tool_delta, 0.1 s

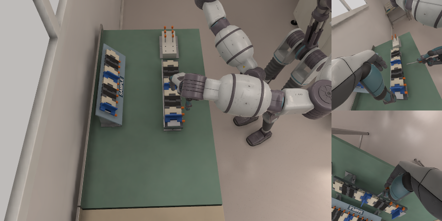R 219 1175 845, -98 19 7, 19 98 -4, 0, tips 21 46 153, 24 72 154, 9 55 79. L 80 1014 700, 0 100 0, 39 0 -92, 94, tips 21 0 153, 30 -115 155, 6 -115 155. Base. Camera 1282, 1 85 53, 100 -1 0

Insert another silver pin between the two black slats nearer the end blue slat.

R474523493513491497501t501513496i502487496m500500500 L500500499500500500501t500500500m500499500 B500500500
